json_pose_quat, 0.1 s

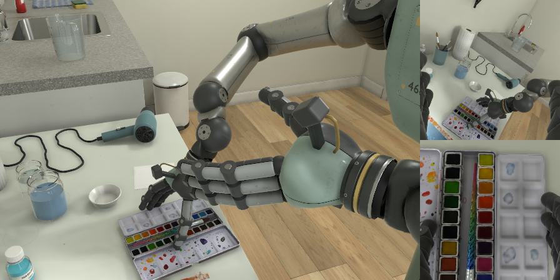R 538 -265 25, 54 7 -84, 24 -97 7, 117, tips 0 -70 146, 23 62 148, 0 65 148, -23 71 146. L 493 32 400, 48 -87 -7, -80 -47 37, 126, tips 0 76 145, 23 -74 147, 0 -74 147, -23 -74 147. Camera 647 400 630, -27 -82 -51, -95 32 0
{"right": {"position": [0.538, -0.265, 0.025], "rotation": [0.000, -0.951, -0.125, -0.283], "gripper": 0.117, "thumb": [0.000, -0.070, 0.146], "index": [0.023, 0.062, 0.148], "middle": [0.000, 0.065, 0.148], "ring": [-0.023, 0.071, 0.146]}, "left": {"position": [0.493, 0.032, 0.400], "rotation": [0.451, 0.689, -0.247, 0.510], "gripper": 0.126, "thumb": [0.000, 0.076, 0.145], "index": [0.023, -0.074, 0.147], "middle": [0.000, -0.074, 0.147], "ring": [-0.023, -0.074, 0.147]}}

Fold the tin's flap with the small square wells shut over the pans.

{"right": {"position": [0.538, -0.264, 0.030], "rotation": [-0.038, -0.948, -0.136, -0.285], "gripper": 0.100, "thumb": [0.000, -0.062, 0.148], "middle": [0.000, 0.062, 0.148], "ring": [-0.023, 0.061, 0.149]}}
